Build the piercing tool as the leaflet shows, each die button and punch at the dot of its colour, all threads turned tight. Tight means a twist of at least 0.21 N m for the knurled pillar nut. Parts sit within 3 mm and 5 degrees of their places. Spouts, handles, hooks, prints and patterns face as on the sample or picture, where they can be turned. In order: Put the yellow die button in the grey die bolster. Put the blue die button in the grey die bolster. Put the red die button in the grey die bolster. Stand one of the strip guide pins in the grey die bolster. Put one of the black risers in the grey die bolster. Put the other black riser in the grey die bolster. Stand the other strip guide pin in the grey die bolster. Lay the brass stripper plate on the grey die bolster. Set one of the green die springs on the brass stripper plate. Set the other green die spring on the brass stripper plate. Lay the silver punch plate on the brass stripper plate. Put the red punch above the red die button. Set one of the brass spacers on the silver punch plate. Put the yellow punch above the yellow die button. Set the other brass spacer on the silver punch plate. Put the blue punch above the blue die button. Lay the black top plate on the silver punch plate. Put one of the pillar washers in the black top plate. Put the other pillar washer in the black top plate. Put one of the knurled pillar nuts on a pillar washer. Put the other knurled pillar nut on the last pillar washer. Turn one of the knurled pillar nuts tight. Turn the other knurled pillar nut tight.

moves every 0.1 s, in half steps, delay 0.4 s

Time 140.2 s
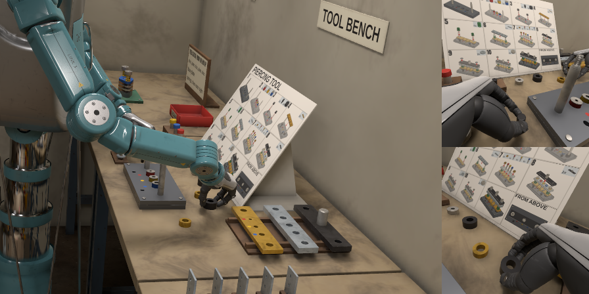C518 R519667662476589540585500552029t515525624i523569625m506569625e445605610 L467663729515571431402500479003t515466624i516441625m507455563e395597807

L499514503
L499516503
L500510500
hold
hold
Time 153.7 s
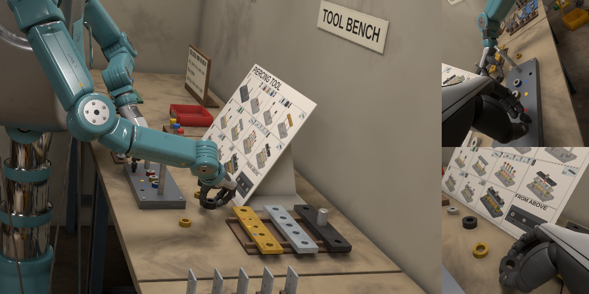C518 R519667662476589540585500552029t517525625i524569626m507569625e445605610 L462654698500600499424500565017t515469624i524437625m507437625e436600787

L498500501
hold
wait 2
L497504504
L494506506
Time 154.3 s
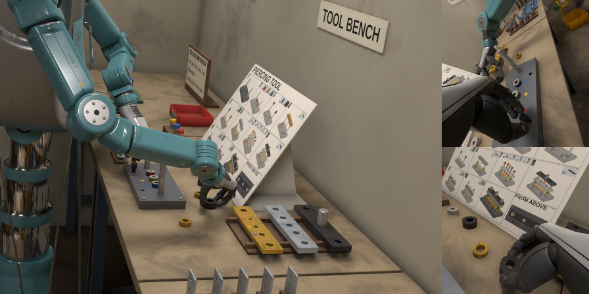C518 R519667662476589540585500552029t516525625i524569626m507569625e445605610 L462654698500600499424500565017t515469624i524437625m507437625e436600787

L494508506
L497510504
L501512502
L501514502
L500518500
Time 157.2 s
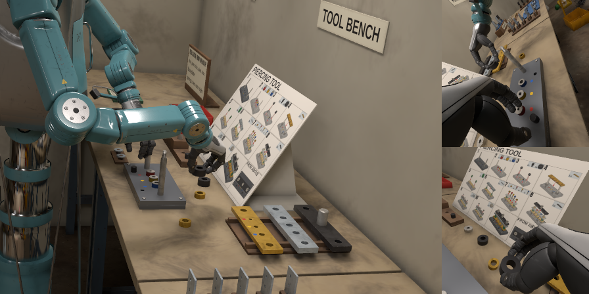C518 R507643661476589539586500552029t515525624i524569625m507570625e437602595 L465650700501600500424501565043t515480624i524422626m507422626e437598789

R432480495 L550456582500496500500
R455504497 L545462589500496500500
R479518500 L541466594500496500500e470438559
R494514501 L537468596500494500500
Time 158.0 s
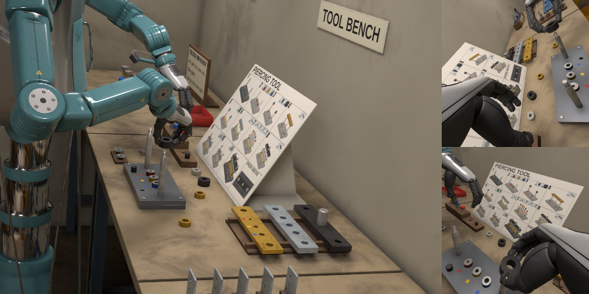C518 R485629660476588540586500552029t515525624i524569625m507570625e424596579 L487628731500600500420500560048t515485624i524421625m507421626e436574810

L510472601500496500500
L502472594500496500500
L497472583
L493478563
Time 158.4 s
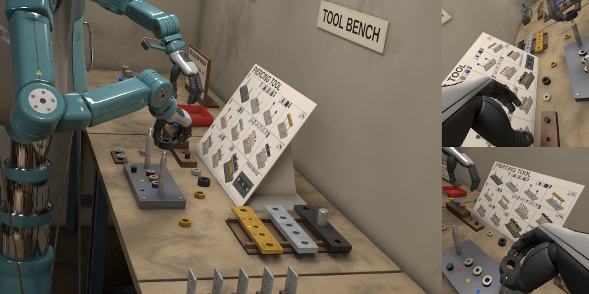C518 R485629660475588540586500552029t515525624i524569625m507570625e423596579 L492622753500600500418500558048t515485624i524421625m507421626e426563820

L494486540
L496494518
hold
hold
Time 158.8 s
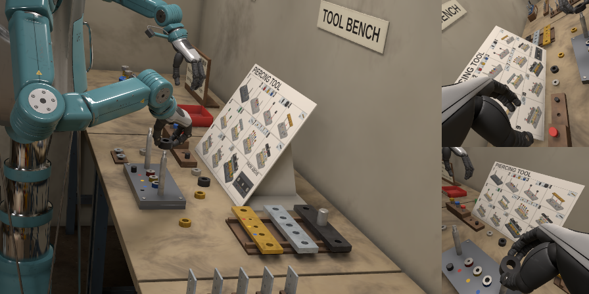C518 R485629660475588540586500552029t515525624i524569625m507570625e423596579 L491615772500600499417501556048t515485624i524421625m507421626e414555825

R500506500495500496500 L500502500
R500512500492500493500 L500502500500498500500
R498524501
R500536500
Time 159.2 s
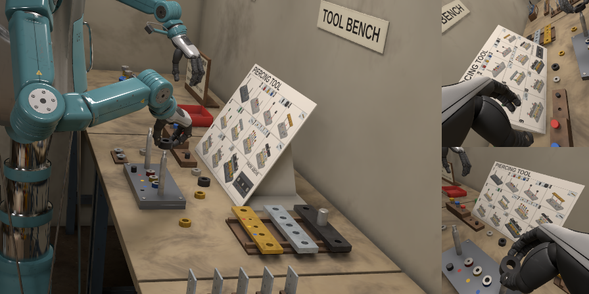C518 R486629660475588540586500552029t515525624i524569625m507570625e423596579 L491614775500600499417501556048t515485624i524421625m507421626e411553826

R500552500
R500562500
R500576500t503514497
R499586498
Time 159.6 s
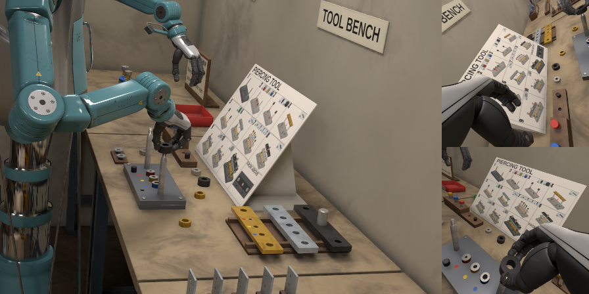C518 R486633659478590537586500552029t515525624i524569625m507570625e423597580 L491614775500600499417501555048t515485624i524421625m507421626e411553826

R497580499
R500564500
R500546500
R500532500
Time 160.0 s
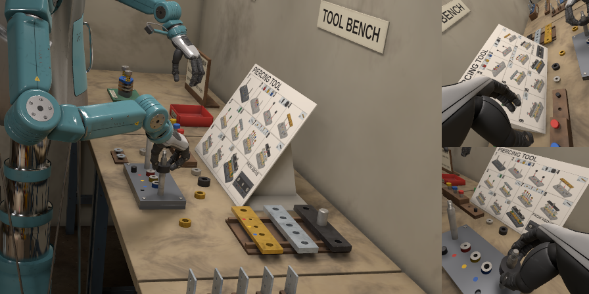C518 R486647660478590537585500552029t516525624i524569625m507570625e420600583 L491614775500600499417501555048t515485624i524421625m507421626e411553826

R500518500
hold
hold
Rt501510498i499494499m500496499
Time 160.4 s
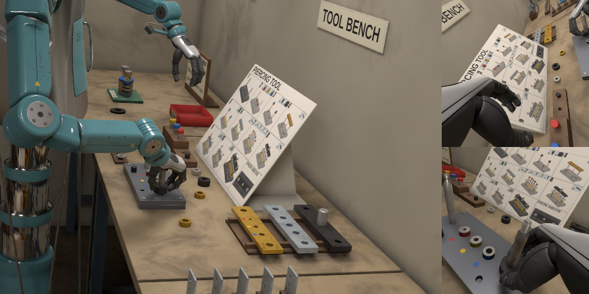C518 R486660659478590537585500552029t516525625i524569625m507569625e419604586 L491614775500600499417501555048t515485624i524421625m507421626e411553826

Rt500504500i500498500m500499500
Rt500499500i500501500m500501500
Rt500499500i500501500m500501500
Rt500498500i500502500m500502500
Rt500498500i500502500m500503500
Rt500494500i500505500m500506500
Rt499495499m500507500
hold
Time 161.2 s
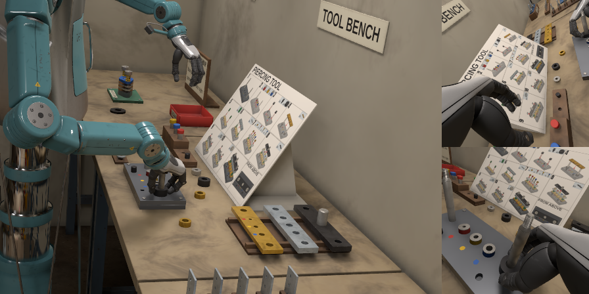C518 R486661659478590537586500552033t517523625i524571625m507571625e419604587 L491614775500600499417501555048t515485624i524421625m507421626e411553826

Rt499499500m499504501
Rt499500500i499500500m499503501
R500498500
R500496500
R500482500m500501500
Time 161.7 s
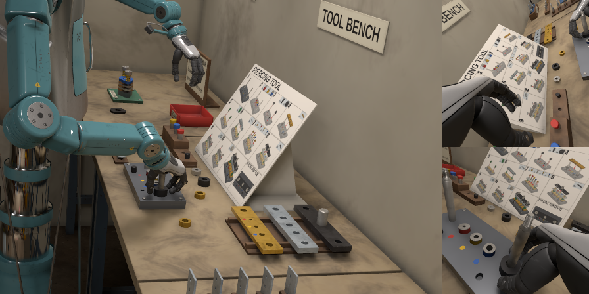C518 R486661659478590537586500552043t516518624i524576625m507577625e419604587 L491614775500600499417501555048t515485624i524421625m507421626e411553826

R500464500m500497500
R500446500m500496500
R500434500
R500424500
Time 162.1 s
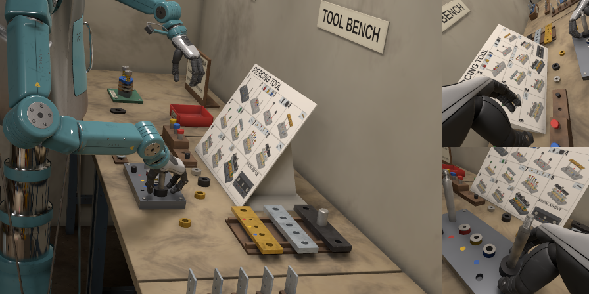C518 R485661659478590537586500552045t515518624i524576625m506579626e419604587 L491614775500600499417501555048t515485624i524421625m507421626e411553826

R501416502
R501412502
R506418506t500497500i500503500m500503500
R524446533
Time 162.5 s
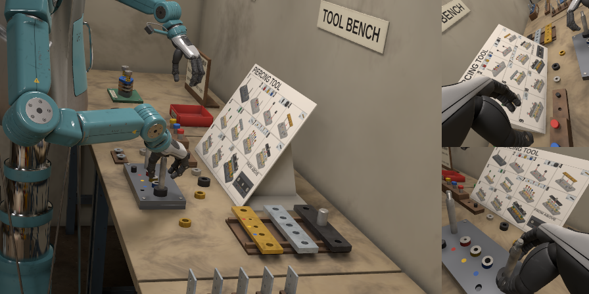C518 R485648659478591537586500552043t515518624i524576625m506576626e419601584 L491614775500600499417501555048t515485624i524421625m507421626e411553826

R543480563501500502500
R554514580
R557536581503500501500
R552552577503500501500
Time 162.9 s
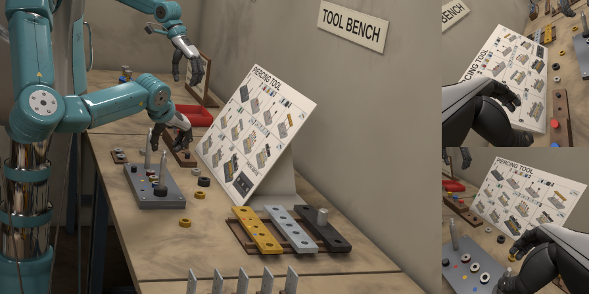C518 R486631661478591536586500552045t515517624i524577625m506577626e423597580 L491614775500600499417501555048t515485624i524421625m507421626e411553826

R547560572503500501500
R546566570503500501500
R547568568503500501500
R544568562
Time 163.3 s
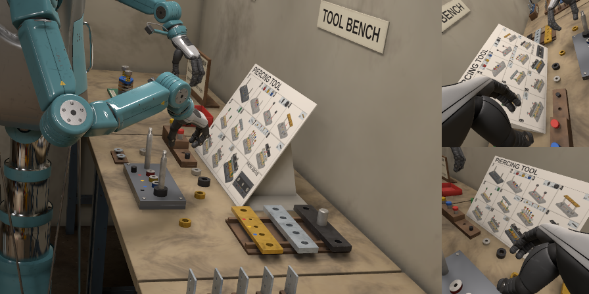C518 R497635677477590538585500552048t515515624i524578625m506579626e435603595 L491614775500600500417500555048t515485624i524421625m507421626e411553826

R539564556502502499500
R529550541
R519534528
R511518512
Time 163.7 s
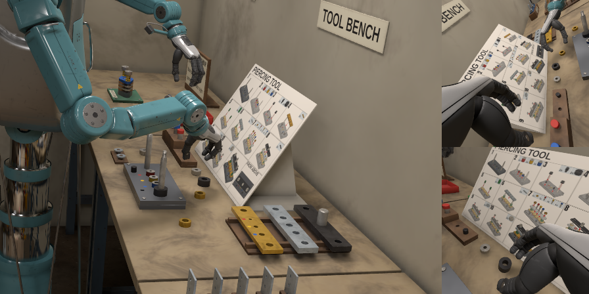C518 R507648692475589539585501552048t515515624i524578625m506579626e443607612 L491614775500600500417500555048t515485624i524421625m507421626e411553826

hold
hold
hold
hold
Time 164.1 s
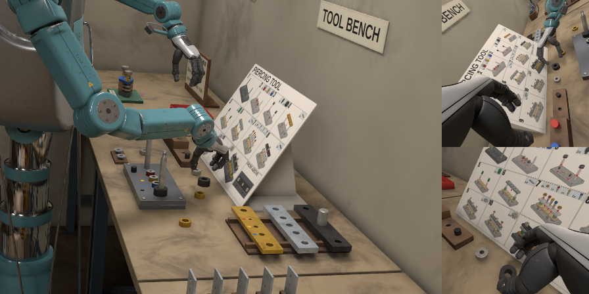C518 R513657701475588540585500552048t515515624i524578625m506579626e447607624 L491614775500600499417501555048t515485624i524421625m507421626e411553826

R503514501
R505528502t500503500i500497500m500497500
R506536503t500505500i500495500m500494500
R505536504t500505500
R503532501t500504500i500495500m500494500
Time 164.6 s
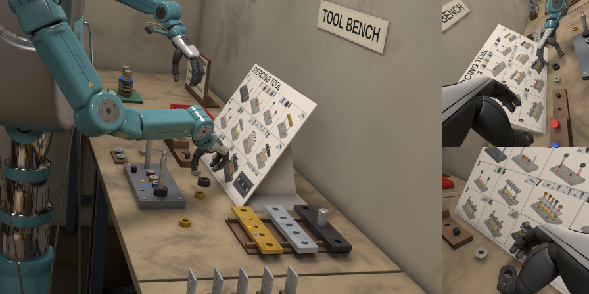C518 R513658701476588540586500552048t515515624i524578625m506579626e448607625 L491614775500600499417501555048t515485624i524421625m507421626e411553826

R503524501t500504500i500495500m500494500
R502514499t500504500i500495500m500494500
Rt500504500i500495500m500494500
Rt500499500i500495500m500499500
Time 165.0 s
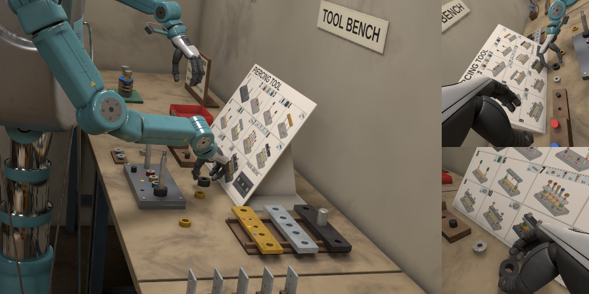C518 R514665701476588540586500552039t515520624i524574625m506573626e448607628 L491614775500600499417501555048t515485624i524421625m507421626e411553826

Rt500501500i500499500m500498499
Rt500507498i500498499m500497498
Rt501513498i500497499m500494498
Rt501515497i499495498m500493498
hold
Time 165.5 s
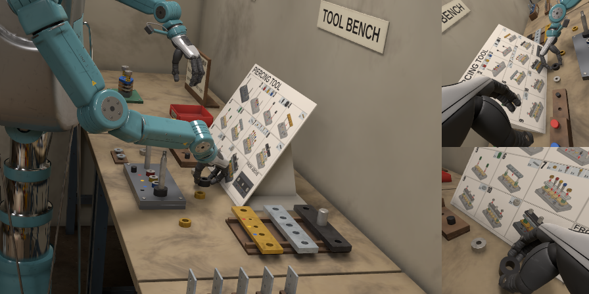C518 R514667702476588540586500552032t515521625i524568626m506568626e449607630 L491614775500600499417501555048t515485624i524421625m507421626e411553826

R497498499501498502500i499494498 L501502497t500496500i500503500m500503500
R491480500501496502500i499494499 L506514486500504500500t500494500i500508500m500509500
R484458504500494500500 L509530470500510500500i500510500m500511500
R472434506500486500500t500509498i500496499m500494498 L513548452500518500500t500496500i500505500m500506500
R458416506500476500500 L518562441502524499500t500497500i500504500m500503500
